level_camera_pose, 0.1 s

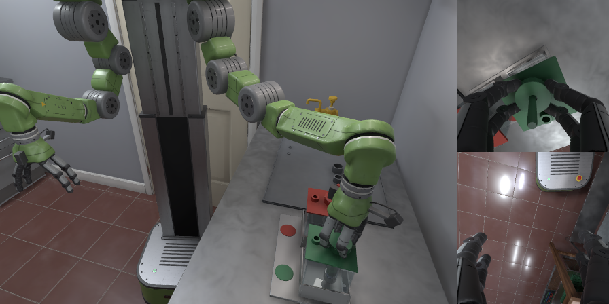R -531 482 627, 0 100 0, 100 0 -5, 126, tips 18 -74 147, 18 74 147, -18 74 147, -18 -74 147. L 247 493 419, 0 100 0, -72 0 -69, 31, tips 20 23 145, 18 -24 145, -18 -24 145, -18 24 145. Base. Camera 1454, -1 52 86, 100 1 0
R367621407500600500600500495126t500500500i500500500m500500500r500500500 L562623355500600500428500431031t500500500i500500500m500500500r500500500 B500500500

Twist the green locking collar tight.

L562624355499600501427500432016t499476490i500535484m500537482r500464483
